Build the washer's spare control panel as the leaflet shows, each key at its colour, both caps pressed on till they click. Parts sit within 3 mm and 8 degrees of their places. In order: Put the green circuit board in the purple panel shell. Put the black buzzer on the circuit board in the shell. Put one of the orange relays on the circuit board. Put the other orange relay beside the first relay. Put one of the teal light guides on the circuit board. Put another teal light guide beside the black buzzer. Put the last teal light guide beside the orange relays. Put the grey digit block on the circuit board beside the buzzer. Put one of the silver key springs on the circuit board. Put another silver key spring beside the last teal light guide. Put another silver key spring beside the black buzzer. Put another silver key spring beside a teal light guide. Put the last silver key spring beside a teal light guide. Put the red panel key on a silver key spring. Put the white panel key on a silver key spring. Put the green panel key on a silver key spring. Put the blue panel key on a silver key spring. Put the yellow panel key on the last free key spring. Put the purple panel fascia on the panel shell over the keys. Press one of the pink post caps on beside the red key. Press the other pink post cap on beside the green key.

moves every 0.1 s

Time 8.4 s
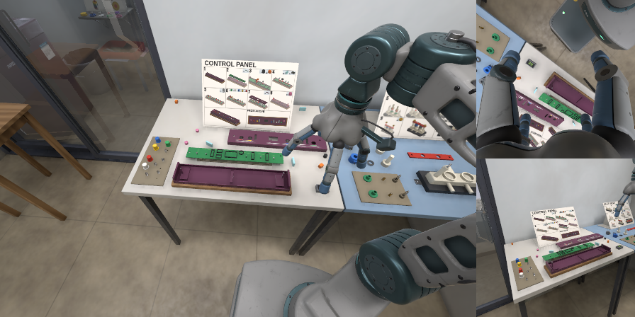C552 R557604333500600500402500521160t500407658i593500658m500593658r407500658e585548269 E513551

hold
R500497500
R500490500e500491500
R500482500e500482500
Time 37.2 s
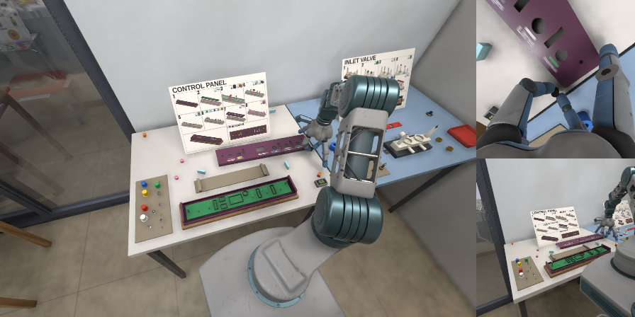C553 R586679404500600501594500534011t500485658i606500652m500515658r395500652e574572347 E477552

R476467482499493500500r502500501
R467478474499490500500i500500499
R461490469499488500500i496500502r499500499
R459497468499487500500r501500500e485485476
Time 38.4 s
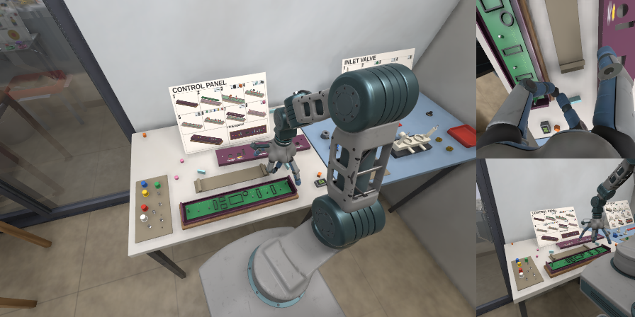C553 R537670367500600500566499576011t500485658i602500653m500515658r398500653e554552320 E477552

R459499468499488500500
R459500468499488501500
R460501469499488501500e489498492
R464502473500489500500e489502492
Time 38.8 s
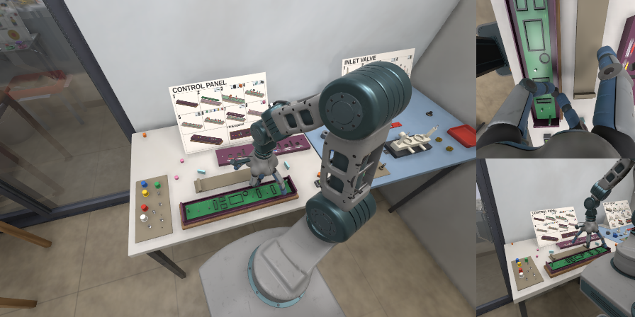C553 R522669355500600500553500585011t500485658i602500653m500515658r398500653e549550315 E477552

R472503479500492500500e489501497
R481507486
R488509494499498501500
R494506498
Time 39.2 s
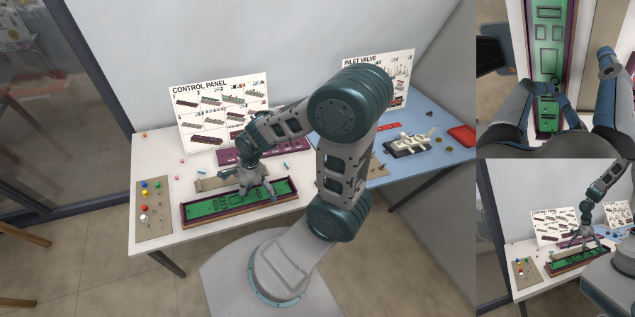C553 R512672347501600500545500590011t500485658i602500653m500515658r398500653e544551315 E477552

R498503499
hold
hold
hold
hold
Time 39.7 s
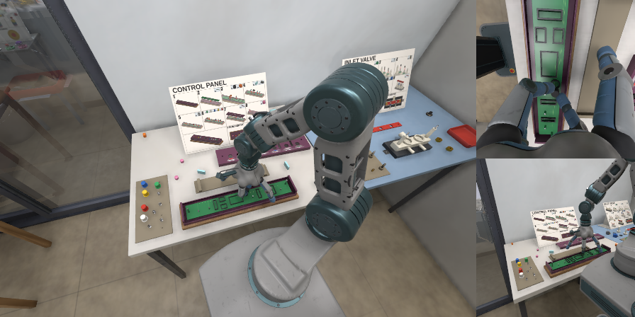C553 R511673346500600500544500590011t500485658i602500653m500515658r398500653e544551316 E477552

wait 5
R499500500
R498502499
R496504499
R496504498
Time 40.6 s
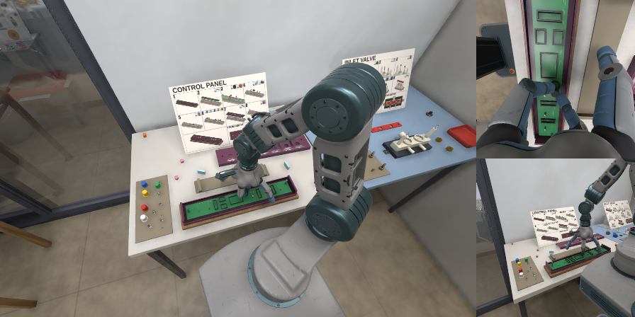C553 R510674346500600500544500590011t500485658i602500653m500515658r398500653e543552317 E477552

R497505499
R499505499
R500506500
R500505500
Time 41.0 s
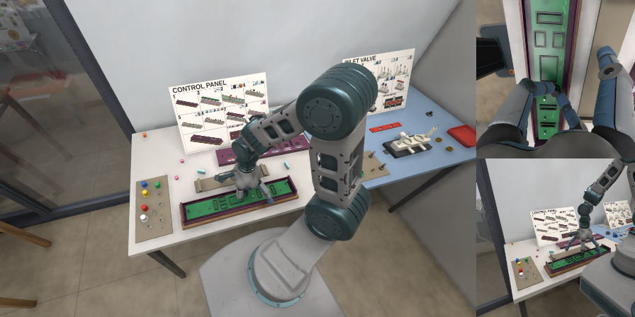C553 R509676346500600500544500590011t500485658i602500653m500515658r398500653e541553318 E477552

hold
hold
hold
R500499500t500502499m500496498
Rt500499500m500501500
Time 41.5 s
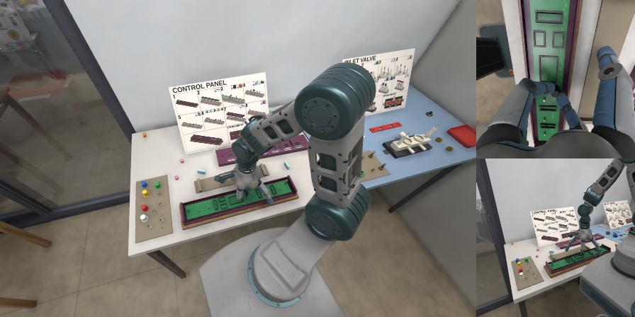C553 R509677346500600500544500590012t500485658i602500653m500516658r398500653e540553318 E477552

Rt500497500m500503500
Rt500495500m500504500
Rt500495500i508500495m500505499r492500495
Rt500496500i513500492m500503499r487500492
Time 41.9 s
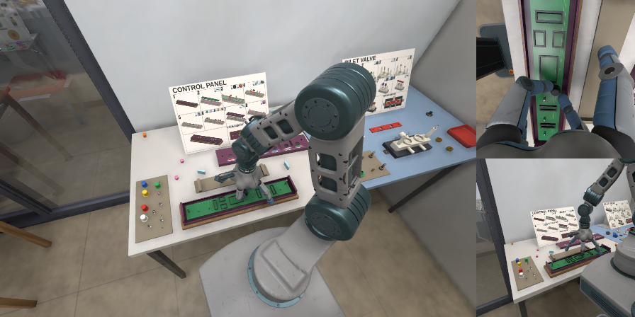C553 R509677346500600500544500590021t500480657i606500651m500520658r394500651e541553318 E477552

Ri514500491r486500491
R501494500t500497500i511500492m500503500r489500492
R502484501i510500492m500502500r490500492
R512477504500501500500t500499500
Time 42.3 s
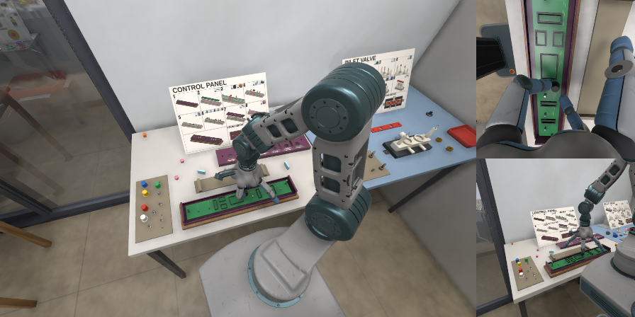C553 R510672346500600500544500590027t500477657i620500641m500523657r380500641e543552316 E477552

R526477508500502500500i505500496r495500496
R539484512500504500500
R547493514500505499500e523500487
R550500515500505499500i501500499r499500499e519503492
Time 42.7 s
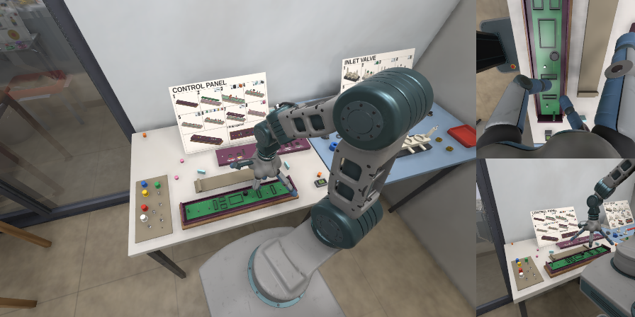C553 R527666351500600500549500587027t500477657i624500638m500523657r376500638e554549310 E477552

R551502515500504500500e517503497
R550503516500504500500e516501499
R550503516500505499500e515503501
R550502516500505499500
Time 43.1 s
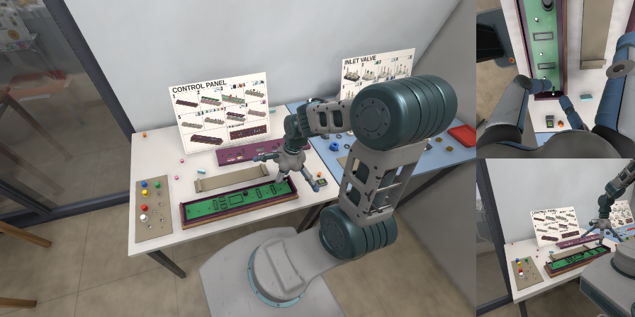C553 R548668358500600500554500584027t500477657i624500638m500523657r376500638e561551309 E477552

R551502515500505500500
R551502515500505500500
R551502515501505499500
R550502516501505499500
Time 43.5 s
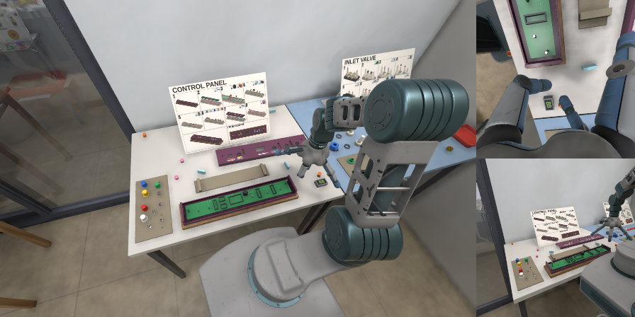C553 R570668365500600500560500580027t500477657i624500638m500523657r376500638e568553312 E477552

R550503516500505499500
R547503514500504499500
R542503513501504499500
R531505509
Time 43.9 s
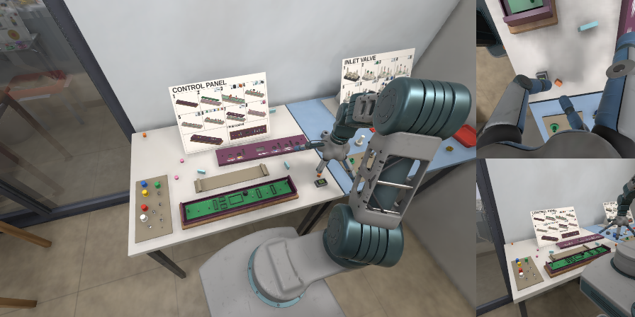C553 R589670371500600500565500576027t500477657i624500638m500523657r376500638e575556318 E477552

R518510506500502500500
R508511503
R502508501
hold
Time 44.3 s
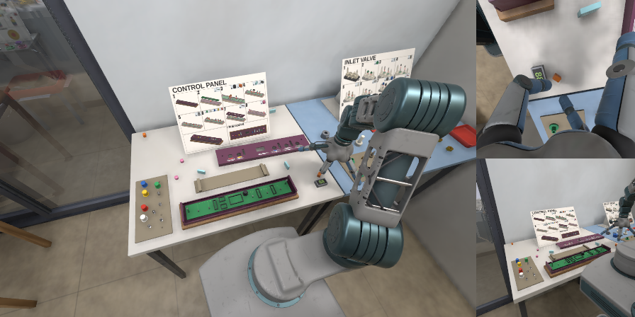C553 R592674371499600499566501575027t500477657i624500638m500523657r376500638e578559321 E477552

hold
R500500500
hold
R500500500
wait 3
R495507501500499500500
